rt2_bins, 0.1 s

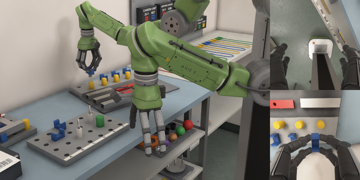R 417 -628 111, 1 -1 -100, 92 40 0, 13, tips 18 -14 145, 18 15 146, -18 16 145, -18 -13 146. L 373 108 154, 0 0 -100, 0 -100 0, 126, tips 18 74 147, 18 -74 147, -18 -74 147, -18 74 147. Base. Camera 603 868 606, -24 -90 -38, -96 26 -2

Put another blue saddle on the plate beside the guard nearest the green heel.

0 133 146 130 129 128 131 255 128 128 128 128 128 128 128 128 128 128 128 128 128 128 128 128 128 128 0 128 128 128 128 128 128 128 128 128 128 128 128 128 128 128
